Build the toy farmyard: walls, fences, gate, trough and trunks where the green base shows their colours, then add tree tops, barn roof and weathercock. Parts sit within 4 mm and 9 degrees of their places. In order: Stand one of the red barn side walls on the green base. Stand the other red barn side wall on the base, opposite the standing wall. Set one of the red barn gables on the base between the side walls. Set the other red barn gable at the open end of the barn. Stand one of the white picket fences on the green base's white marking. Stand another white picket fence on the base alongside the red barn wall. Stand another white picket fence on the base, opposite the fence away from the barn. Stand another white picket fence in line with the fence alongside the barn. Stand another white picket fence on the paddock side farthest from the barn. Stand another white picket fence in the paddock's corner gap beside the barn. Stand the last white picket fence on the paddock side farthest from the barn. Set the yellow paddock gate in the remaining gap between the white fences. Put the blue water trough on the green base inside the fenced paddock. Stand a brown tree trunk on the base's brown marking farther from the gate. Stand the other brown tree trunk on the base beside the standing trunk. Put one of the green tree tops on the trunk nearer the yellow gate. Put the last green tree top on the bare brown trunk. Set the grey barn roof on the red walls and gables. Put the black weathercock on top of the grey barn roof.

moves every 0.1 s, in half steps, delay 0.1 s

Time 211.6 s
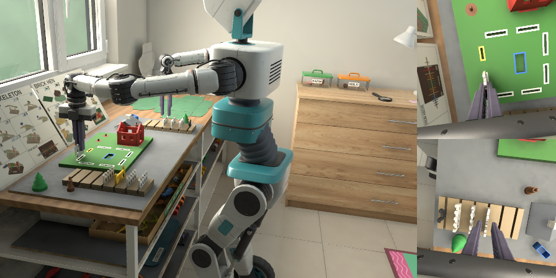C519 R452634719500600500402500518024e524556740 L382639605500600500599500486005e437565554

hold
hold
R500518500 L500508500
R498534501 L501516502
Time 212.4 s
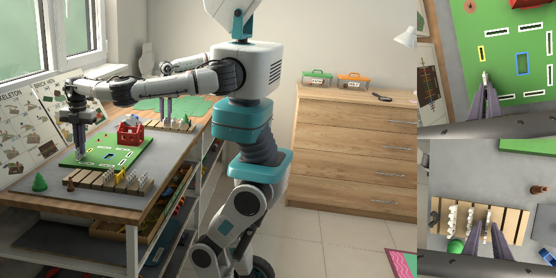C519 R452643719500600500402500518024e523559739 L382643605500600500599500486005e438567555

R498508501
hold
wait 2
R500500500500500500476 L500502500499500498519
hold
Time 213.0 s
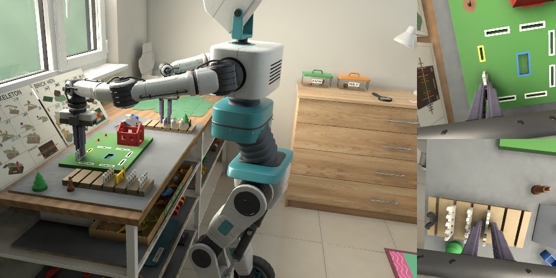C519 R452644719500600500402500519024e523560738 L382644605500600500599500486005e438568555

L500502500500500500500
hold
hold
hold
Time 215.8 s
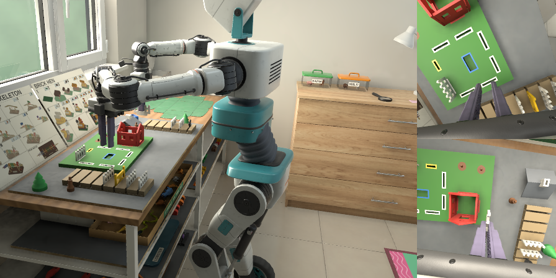C519 R430615671500600500524500597005e494547711 L412629593500600500589500455024e444561526

R490488482498520501500
R496494493
hold
hold
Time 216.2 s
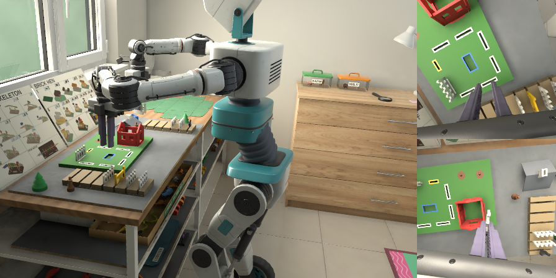C519 R428612666500600500540500592005e491545707 L412629593499600500589500455024e444561526

hold
hold
hold
R501502502
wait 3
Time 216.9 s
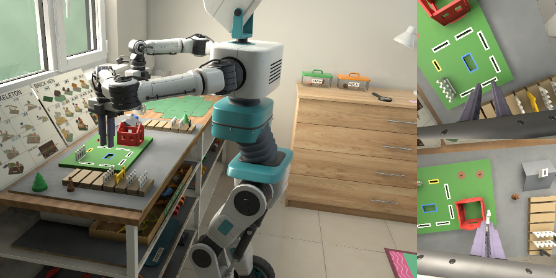C519 R428613666500600500540500592005e492545707 L412629593499600500589500455024e444561526

B500500502
B500500513
B500500530
R500500496502500499500 L500500496 B500500547
B500500558
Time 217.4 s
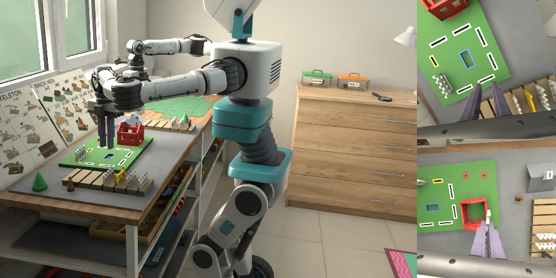C519 R426613661500600499536501593005e488545705 L413629588499600499591500459024e448561521

B500500561
B500500557
R498500501 B500500546
B500500530
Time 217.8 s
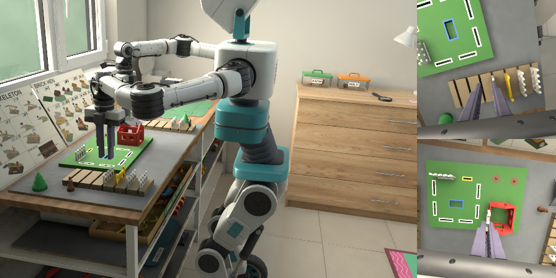C519 R419613638500600500519499598005e472545691 L419629563499600500597500476024e465561505

R500500502 B500500512
R501500504 L499500504500500500500
hold
hold
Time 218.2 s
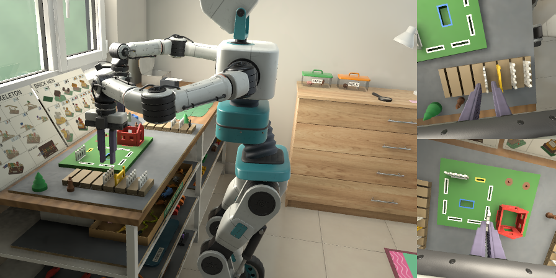C519 R417613632500600500514500599005e467545687 L421629557499600500598501481024e471561500

hold
R500516500 L500500500
R500532500
R500544500
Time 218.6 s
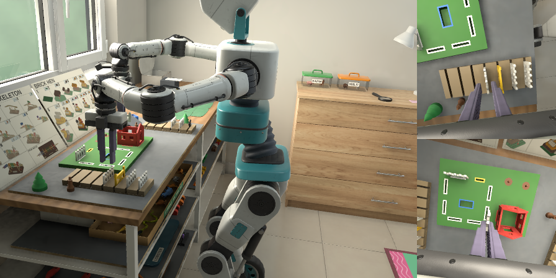C519 R417614632500600500514500599005e467546688 L421629557499600500598501481024e471561501

R500550500
R500554500
R500556498
R500554500
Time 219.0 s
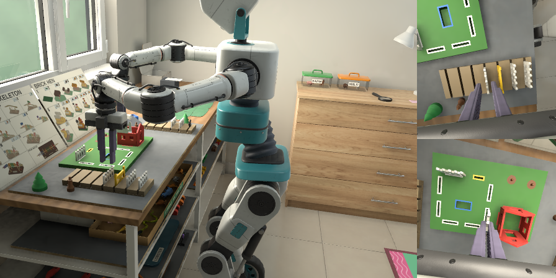C519 R417625632500600500514500599005e467551687 L421629557499600500598501481024e471561501

R500552500
R500544500
R500538500
R500522500
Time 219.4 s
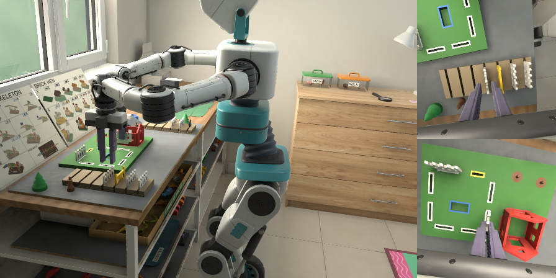C519 R417636632500600500514500599005e467557686 L421629557499600500598501481024e471561501

hold
hold
hold
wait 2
R500498500
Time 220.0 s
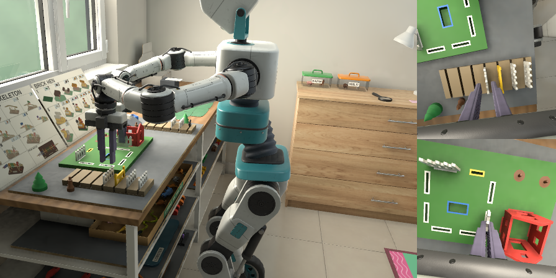C519 R417639631500600500514500599005e467559686 L421629557499600500598500481024e471561501

hold
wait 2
R500508502 L500514502
R499518502 L500532502
R499520502 L500546502500498498500
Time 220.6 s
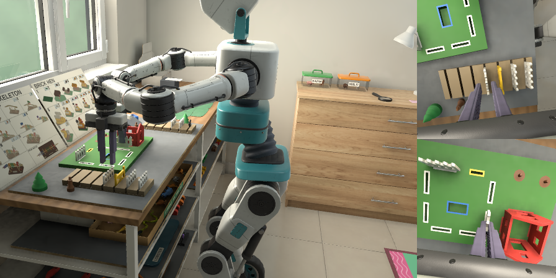C519 R417640632500600500514500599005e467559686 L421631557500600500598500481024e471562501

R500518500 L500550500
R502518500 L500546500
R500516500 L500538500
R500510500 L500526500
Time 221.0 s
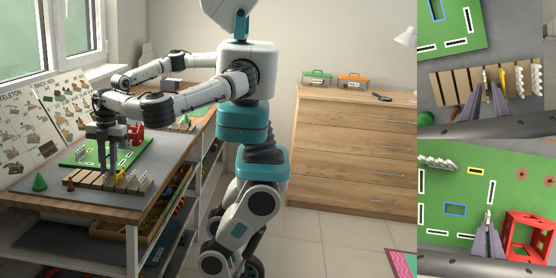C519 R417644632500600500514500599005e467561686 L421641557500600500598499482024e471566502

L500516500
R500502500
L500502500
hold
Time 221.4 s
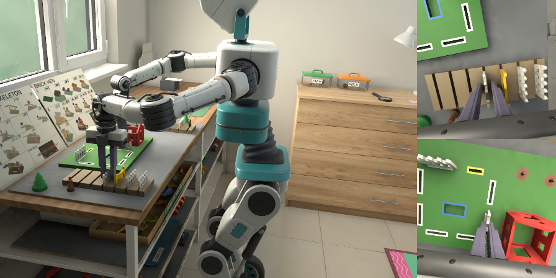C519 R417644632500600500514500599005e467561686 L421644558500600500598500482024e471567502

hold
R500502500500500500519 L500500498500500500476
hold
hold
hold
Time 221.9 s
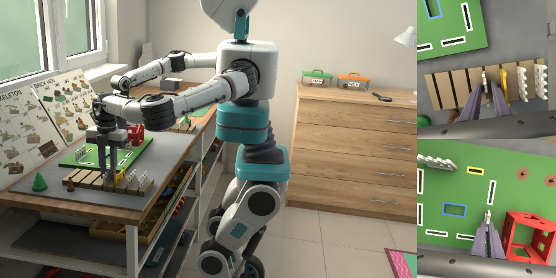C519 R417644632500600500514500599007e467561686 L421644557500600500598500482014e471567502

hold
hold
R500496500 L500498500
R500482500 L500486500
R500466500 L500470500
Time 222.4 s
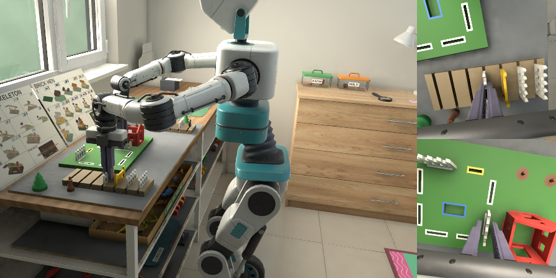C519 R417644632500600500514500599024e467562686 L421644557500600500598500482005e471567502

R500452500 L500464502
R500444500 L501464504
R500440500 L502472516
R502440501 L501480533
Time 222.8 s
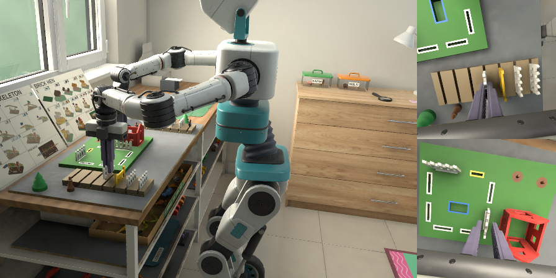C519 R417634632500600500514500599024e467557687 L421637558500600500598500482005e471565501

R507442513500494500500 L504488561500498500500e473494533
R515446527500486502500 L505492585
R524456550501476504500 L508498605500498500500
R535464570501466504500 L508506615500496500500
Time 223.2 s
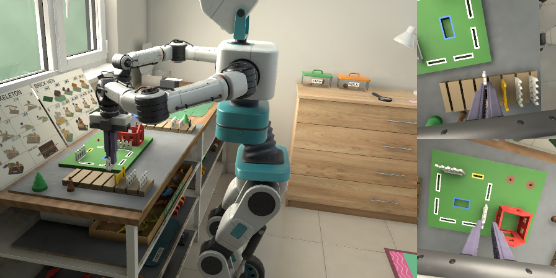C519 R419622635499600500509500600024e468550692 L422634570500600500598500483005e465564509

R542478585499458506500 L509512609
R548490592497452507500 L508516595502498501500
R551502595497452507500 L506518570502498501500
R551508595497452507500 L502518545
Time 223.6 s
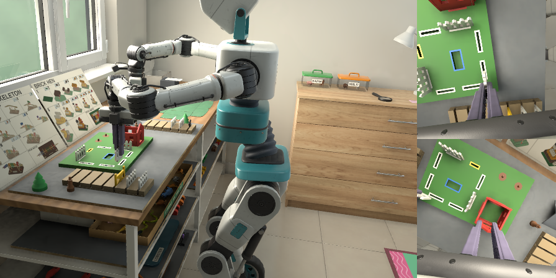C519 R427616652494600499478500598024e478547713 L424636593500600500599500485005e457567526

R550516593497452505500 L501510520
R550520593497452505500e590508580 L501504506
R552522593495450505500 Le498492500
R552524593495450505500
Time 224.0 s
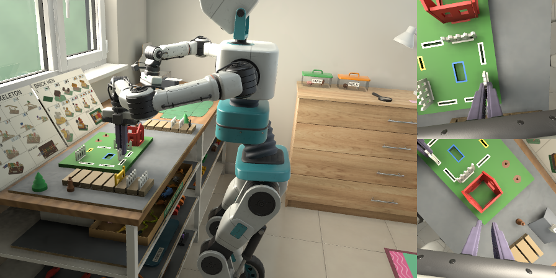C519 R438619673489599493445500584024e496550733 L424639599500600500599500485005e456569531

R552526593495452505500
R552526593495452503500
R552526593493450504500
R552528593493450504500
